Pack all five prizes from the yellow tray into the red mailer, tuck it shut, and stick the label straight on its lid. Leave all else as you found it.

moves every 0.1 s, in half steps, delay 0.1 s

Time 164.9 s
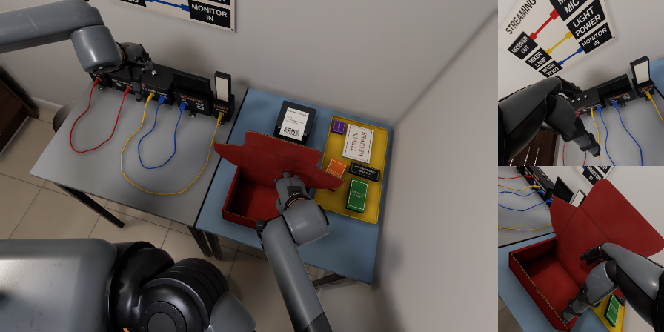C565 R529694316500600500499500600096t517487622i529606624m506607625r482607621e536620206 L435663390500600500502500400096t517513622i529394623m506393625r482393621e354597331

hold
R500494500 L500494500
R500484500e500484500 L500484500e500484500
R500476500e500474500 L500474500e500474500
R499478498e500478500 L499478498e499476503
L499492498
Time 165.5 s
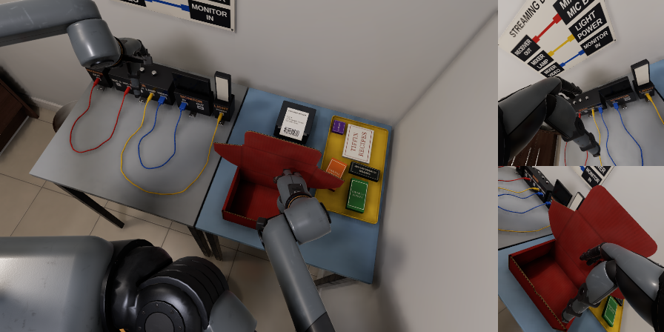C565 R529690316500600500499500600096t517487622i529606624m506607625r482607621e536616206 L435658390500600500502500400096t517513622i529394623m506393625r482393621e354593331

R500498500
hold
hold
hold
hold
L503500498498498497500
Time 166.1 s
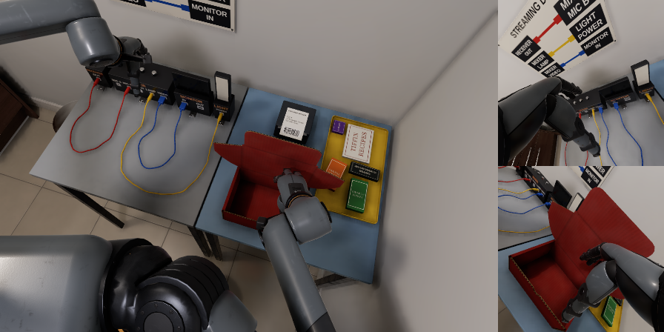C565 R529689316500600500499500600096t517487622i529606624m506607625r482607621e536616206 L435658390500600500502500400096t517513622i529394623m506393625r482393621e354593331

L512504493497496490500
L522508486492494482500
L531508478488490470500
L540506473483484461500e490520499
L549502468479480454500e493520499
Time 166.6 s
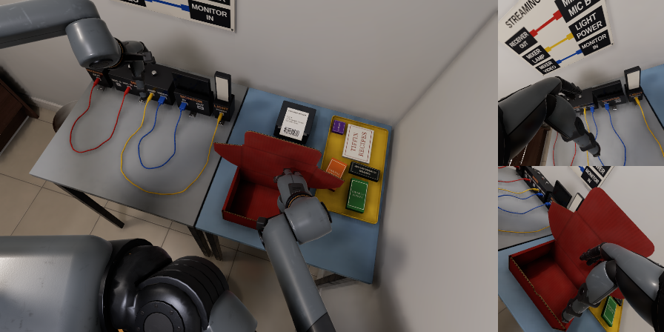C565 R529689316500600500499500600096t517487622i529606624m506607625r482607621e536616206 L440659387513599494506494400096t517513622i529394623m506393625r482393621e353596331

L556496464473474447500e486526496
L559488463466470439500e481536495
L560476464460464433500e483540494
L559464467451458429500e478548489
L554448474444452424500e480550488
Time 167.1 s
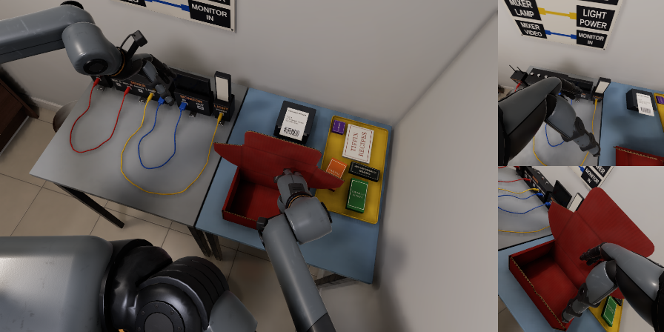C565 R529689316500600500499500600096t517487622i529606624m506607625r482607621e536616206 L458656377564575480520459411096t517513622i529394623m506393625r482393621e350604330

L545438486437448419500e475552484
L530426500428444416500e473554481
L510418515417442413500e473558476
L489416534409440411500e473562472
L464418550402438406500e473564467
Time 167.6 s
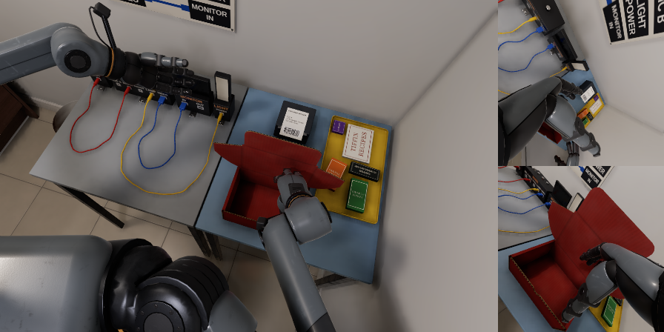C565 R529689316500600500499500600096t517487622i529606624m506607625r482607621e536616206 L469636376600500501500407464096t517513622i529394623m506393625r482393621e343617325

L444426563394440396500e473570460
L433442569400446393500e486578458
L439472563420454405500e504584459
L454508553443458426500e522588461
L465542544457456448500e535586460
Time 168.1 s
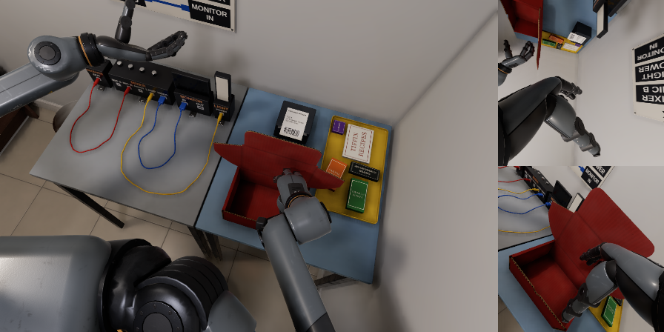C565 R529689316500600500499500600096t517487622i529606624m506607625r482607621e536615206 L454617394555457572423441524096t517513622i529394623m506393625r482393621e339635316

L465572540456454465500e538580458
L452590533443454472500e535572456
L430600523427454467500e523558455
L409592509416452460500e508544457
L399582492412454453500
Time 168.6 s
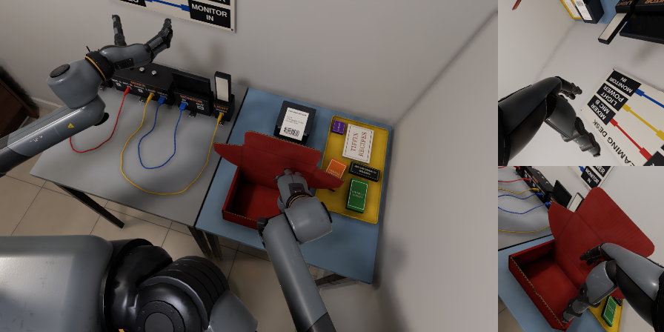C565 R529689316500600500499500600096t517487622i529606624m506607625r482607621e536616206 L439637406506492600402483504096t517513622i529394623m506393625r482393621e346654305

L404574471413454450500
L413566455416456453500
L429558439422460459500
L442550429427466463500e484510472
L452542422432470469500e484506475
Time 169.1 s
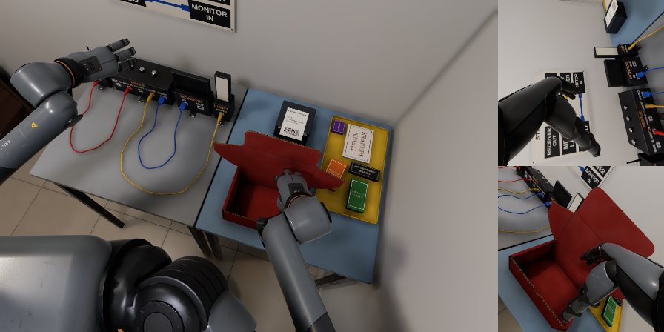C565 R529689316500600500499500600096t517487622i529606624m506607625r482607621e536616206 L414660396482568571408514463096t517513622i529394623m506393625r482393621e344661295

L460532419439474477500e486506476
L467524420445478483500e490506478
L472516424451482486500e490504483
L478510432457484489500e491502484
L480508440465488494500
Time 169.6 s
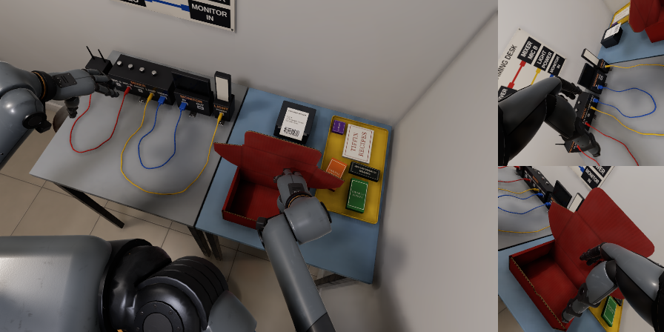C565 R529689316500600500499500600096t517487622i529606624m506607625r482607621e536616206 L404669373490597521423506437096t517513622i529394623m506393625r482393621e340663287

L484504450470492496500
L488502461477494496500
L492500473486496499500
L496498484491498500500
hold
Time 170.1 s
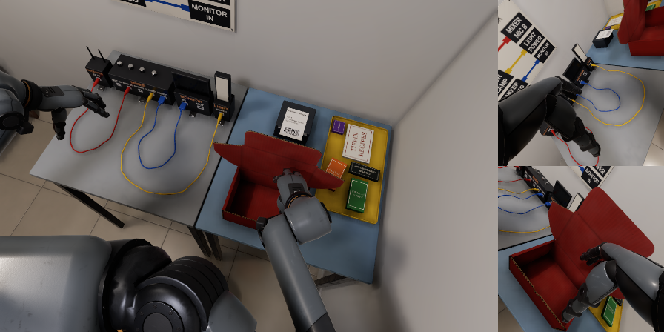C565 R529689316500600500499500600096t517487622i529606624m506607625r482607621e536615206 L400671360494600496428493431096t517513622i529394623m506393625r482393621e338663283

L500500500
hold
hold
R483520498507500501500
R467540498513500499500
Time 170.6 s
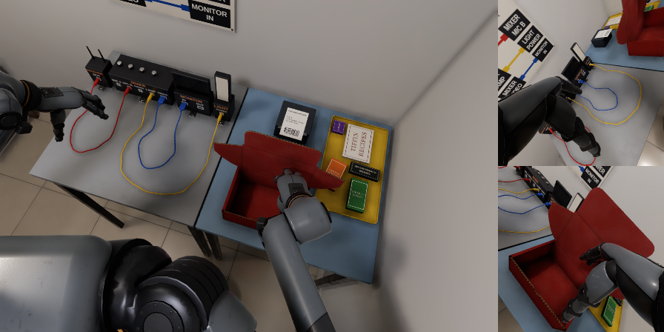C565 R528691316500600501499499600096t517487622i529606623m506607625r482607621e535618205 L400671359494600494428491431096t517513622i529394623m506393625r482393621e338663284

R460550497516500500500
R458550498517500502500
R462542498514498501500
R472530499512498500500
R486516499
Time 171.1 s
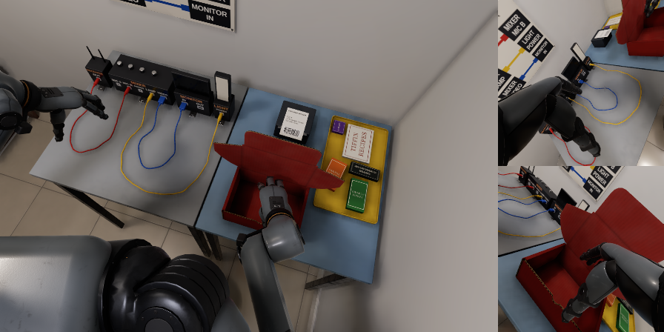C565 R518702316500599514498486599096t517487622i529606623m506607625r482607621e524631200 L400671359494600494428491431096t517513622i529394623m506393625r482393621e338663284

R496506500
hold
hold
hold
B493500503
B482500507
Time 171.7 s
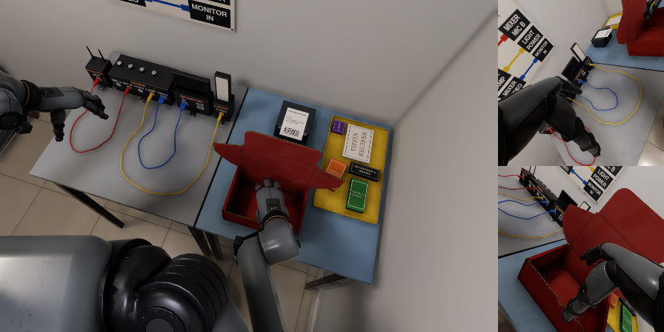C565 R517704316499599515498485599096t517487622i529606623m506607625r482607621e521633199 L400671359494600494428491431096t517513622i529394623m506393625r482393621e338663283

B469500512
B457499517
B447499521
B441499523
B438499523
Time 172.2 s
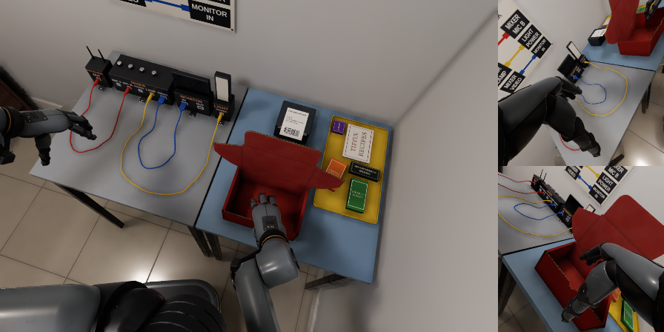C565 R514704302499599515493485599096t517487622i529606623m506607625r482607621e524633186 L394671339494600493432491427096t517513622i529394623m506393625r482393621e337663261

L500500500 B438498525
B440498524
B444499520
B452499516
L502500503 B463499514
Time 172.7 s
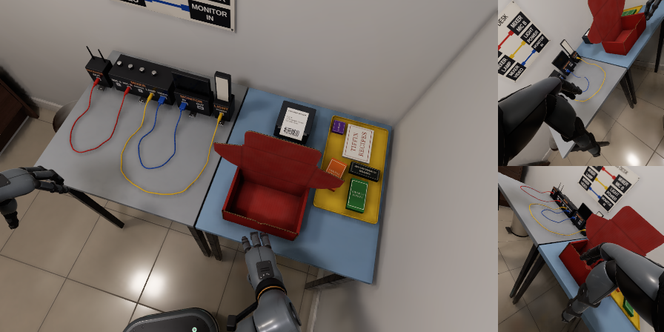C565 R510703276497599515484484598096t517487622i529606623m506607625r482607621e530633162 L388670303495600493438492422096t517513622i529394623m506393625r482393621e337663220

B474500510
B487500503
B497500496
B501500487
B501500474
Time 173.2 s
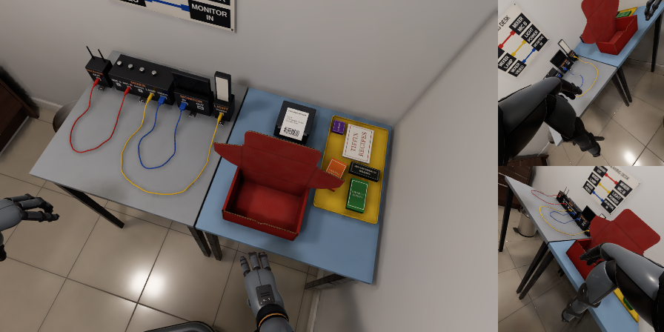C565 R510703266497599516482484597096t517487622i529606623m506607625r482607621e533633153 L387670290495600493441492420096t517513622i529394623m506393625r482393621e339663206

L503500498 B500500461
R503498494 B500500450
L503498498 B500500441
B500500434
B500500428
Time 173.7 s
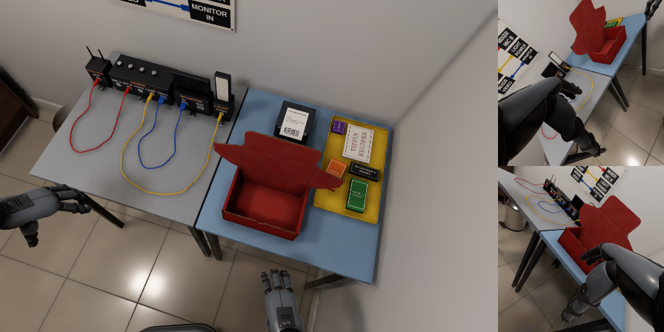C565 R523703254499599516497484599096t517487622i529606623m506607625r482607621e528633138 L405670296494600494429492430096t517513622i529394623m506393625r482393621e344663220

B500500424
R501500497 B500500422
B500500422
L502500499 B500500423
B500500428
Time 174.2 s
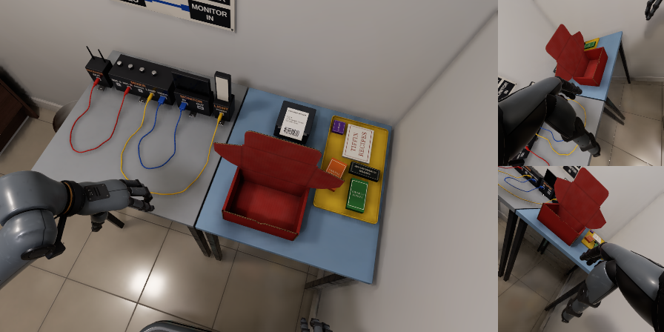C565 R541703226504599515524484596096t517487622i529606623m506607625r482607621e513632114 L439670300492600496412491453096t517513622i529394623m506393625r482393621e360663244

L500500500 B500500434
B500500442
B500500452
R501500502 L497500499 B500500463
R499500503 L497500502 B500500474
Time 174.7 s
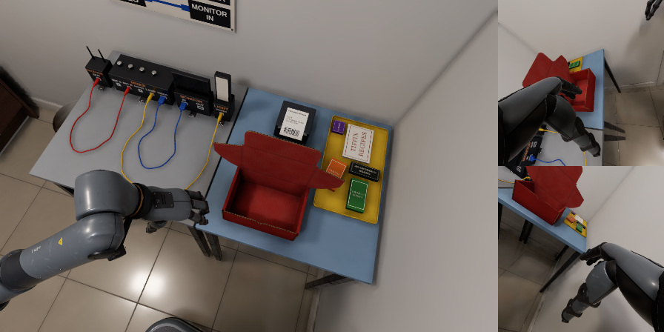C565 R550703198507599514547484587096t517487622i529606623m506607625r482607621e494633095 L470670295491600498403491476096t517513622i529394623m506393625r482393621e380663261

B500500486
R499500503 L497500502 B503500498
R499500503 B511500510
B523500520
B535501529
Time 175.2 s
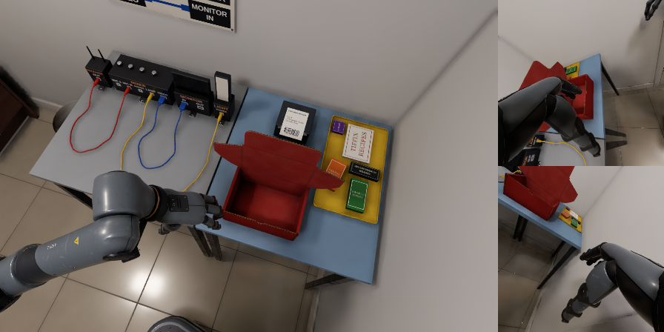C565 R551703196508599514550484585096t517487622i529606623m506607625r482607621e494633096 L473670295492600499403492479096t517513622i529394623m506393625r482393621e382663263

B545501537
R503502510 B553502543
L498502505 B560503547
B563503550
B565503550
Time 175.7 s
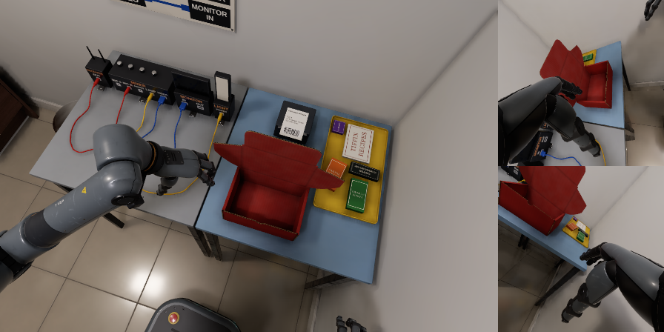C565 R559704236506599515537484591096t517487622i529606623m506607625r482607621e516633128 L468670322492600497407491465096t517513622i529394623m506393625r482393621e382663277

B564503549
B561503547
B555502542
B547502535
B537501528
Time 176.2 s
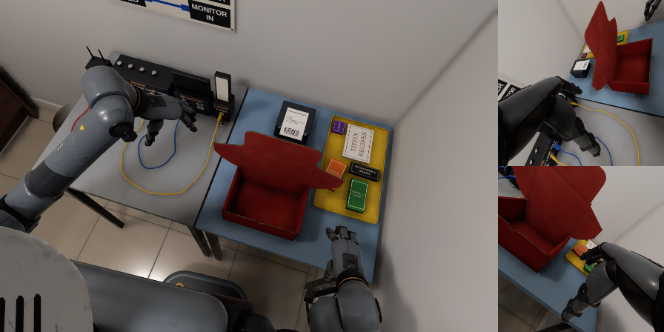C565 R561704288503599515520485597096t517487622i529606623m506607625r482607621e538633174 L456671357492600495415491449096t517513622i529394623m506393625r482393621e379663296

B526501520
L501496493 B514501510
R501498493 L502496492
hold
hold
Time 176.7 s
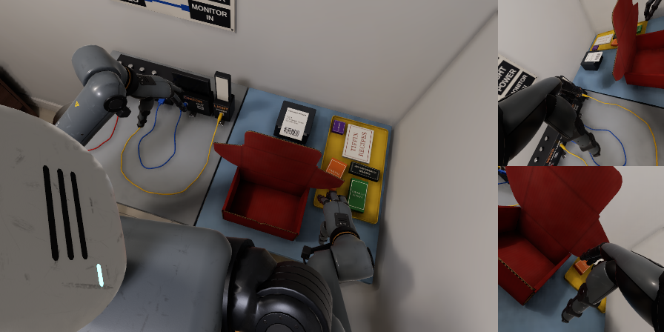C565 R559704307502599515514485598096t517487622i529606623m506607625r482607621e544633191 L450671368493600495418491443096t517513622i529394623m506393625r482393621e377663303

hold
hold
B500500500
Rr500499500
Rr502480501
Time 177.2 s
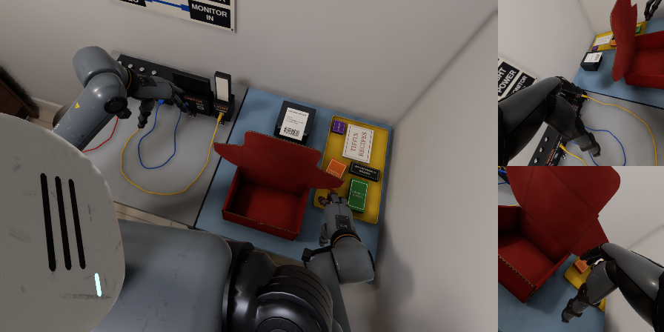C565 R559704306502599515514485598096t517487622i529606623m506607625r482607621e544633191 L450671368493600495418491444096t517513622i529394623m506393625r482393621e377663303

Rr504448488
Rr505438458
Rr503458448
Rr500486461
Rr500499484
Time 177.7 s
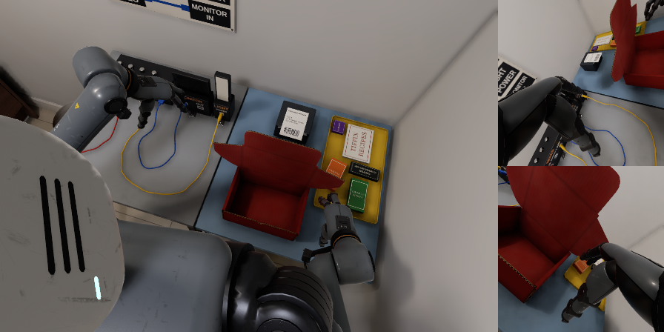C565 R559704306502599515514484598096t517487622i529606623m506607625r487541584e544633190 L450670367493600495418491444096t517513622i529394623m506393625r482393621e377663303

Rr500500495
R504500500t500503501i500498501m500497500r500500498
R529504502499502498500t500508502i499492501m500492500
R558510506496506497500t500512502i499489501m500488500
R579516515495510496500t500510501i499489500m500488500
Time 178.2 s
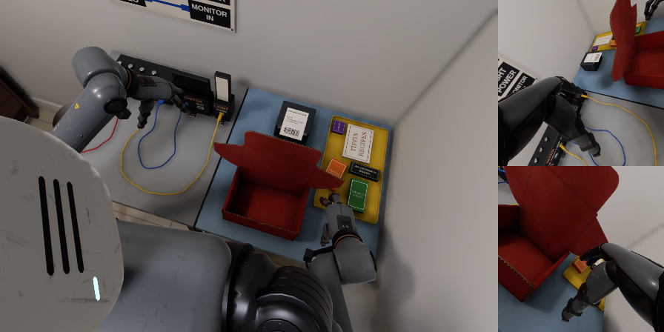C565 R561704306503599515514485598096t517490623i529602625m506604625r487540567e545633191 L450670367493600495418491443096t517513622i529394623m506393625r482393621e377663303

R589518528495510496500t500511500i499489500m500488500
R588518543495510496500t500509500i500495500m500490500
R579518557494510494500t500504500i500495500m500495500
R571518566494512494500t500504500i500496500m500497500
R567518571494512494500i500498500m500498500
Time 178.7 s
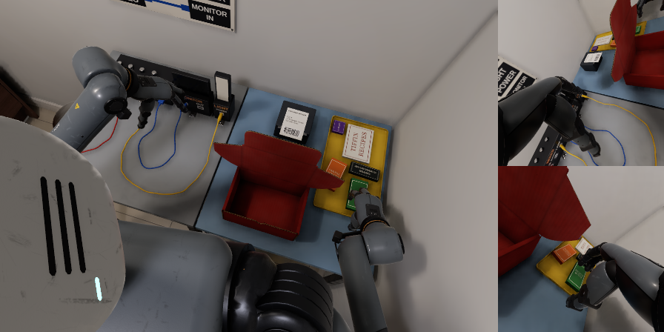C565 R584709315507599510523489597065t517506624i527588625m506587625r487540567e558639203 L450670367493600495418491443096t517513622i529394623m506393625r482393621e377663303

R566518573494510494500t500516499i500493500m500492499r500500498
R564518574496508493500t500501500i500499500m500499500r500500499
R562516575496508493500r500500501
R561514576494506494500r500500501
R556512581494506494500m500502500
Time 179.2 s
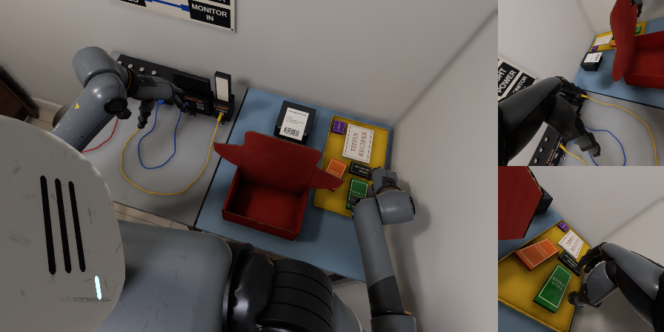C565 R602714335513599504531492595056t517511624i527584625m506583624r487540566e567649225 L450670367493600495418491443096t517513622i529394623m506393625r482393621e377663303

R549516580494506494500
R537534566494506494500
R523550549497504495500
R510550526
R502540508
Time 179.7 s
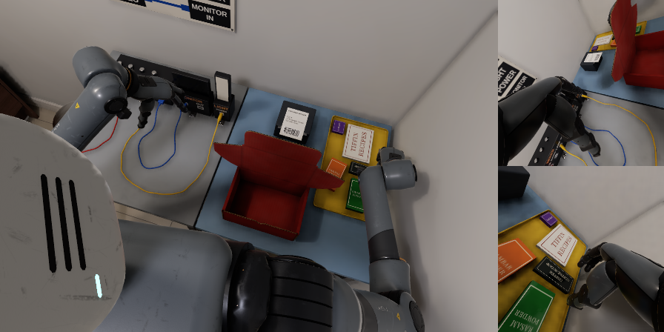C565 R614723354517598498536496593060t517508624i527585625m506585625r487540567e569655251 L450671368493600495418491443096t517513622i529394623m506393625r482393621e377663303

R497524499
hold
hold
hold
R501516502500498500500
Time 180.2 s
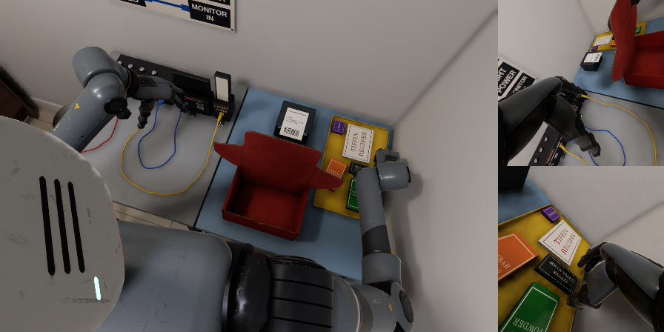C565 R614727354518598498535495593060t517508624i527585625m506585625r487540567e568657252 L450670367493600495418491443096t517513622i529394623m506393625r482393621e377663303

R502532503500496500500
R501536502500496500500
R501530502
R500524500
R499520498
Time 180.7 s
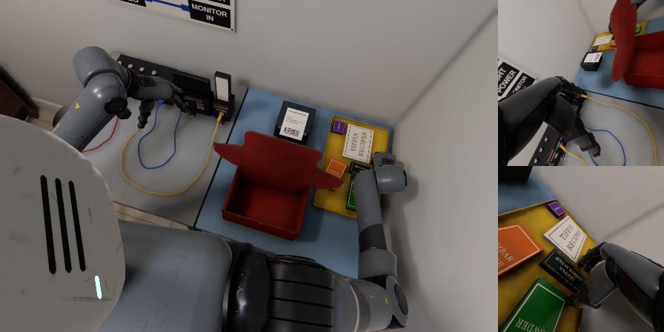C565 R615734355518598499533495594060t517508624i527585625m506585625r487540567e566658255 L450670367493600495418491443096t517513622i529394623m506393625r482393621e377663303

R500522496t500502500
Rt502502500
hold
hold
R503512496t503503500
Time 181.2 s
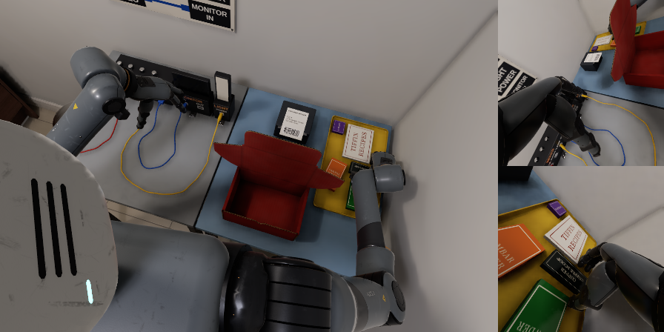C565 R614734355518598498533496594062t515507623i527585625m506585625r487540567e566658256 L450670367493600495418492443096t517513622i529394623m506393625r482393621e377663303

R503504498
R505504502t504503500
R505506504
R502514503t502505500
R499518503
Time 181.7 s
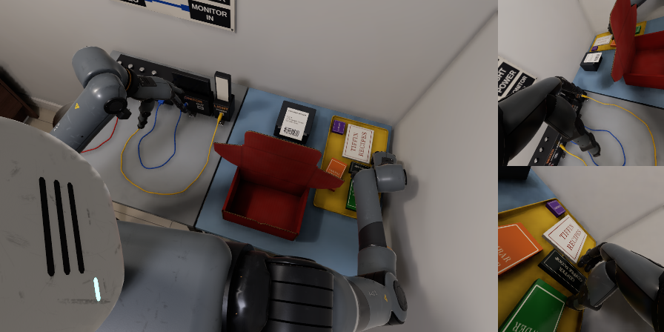C565 R615734356518598498533496594063t517506623i527585625m506585625r487540567e566658257 L450670367493600495418491444096t517513622i529394623m506393625r482393621e377663303

R500520500t502507501
hold
Rt503508501
Rt503509501
R502518499
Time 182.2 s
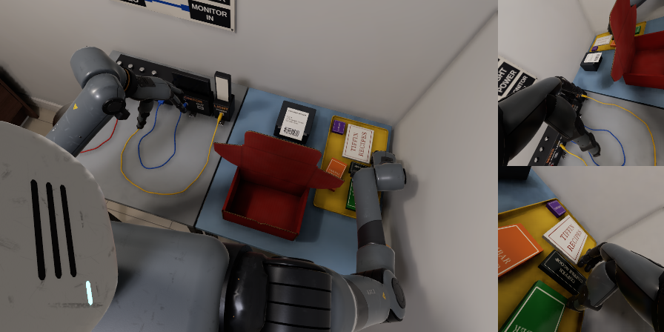C565 R615734356518598497533497594063t516505623i527585625m506585625r487540567e566658258 L450670367493600495418492443096t517513622i529394623m506393625r482393621e377663303

R503510501t503510501
R504502503t504510501
R503502505t504510500
R503508505
R502514503
R502520503t501505500
